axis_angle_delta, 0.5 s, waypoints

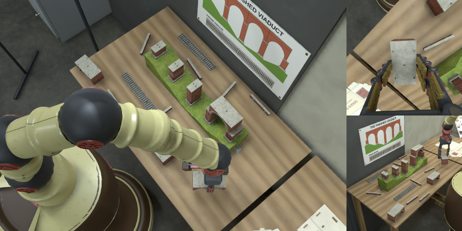R 446 -305 133, 0 -1 -100, 63 78 -1, 57. Base. Camera 223 -429 1298, 22 31 -93, 78 -63 -3

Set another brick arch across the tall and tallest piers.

position: 6.3 14.0 12.3; rotation: 0.01 0.01 -1.00 27.6; gripper: 4.8
base: 0.0 0.0 0.0
